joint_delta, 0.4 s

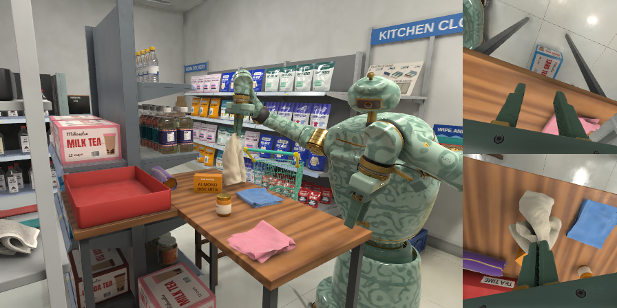R joints 152 62 -94 94 -136 153 126, 522 -377 231, 10 -1 -99, -43 90 -6, 2. L joints 108 42 -62 89 144 -133 16, 611 215 97, 1 -23 -97, 99 14 -2, 40. Torso joints 107. Base. Camera 1204 544 374, -57 -80 -20, -82 58 2

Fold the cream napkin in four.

R500500500500500500500502 B500500500
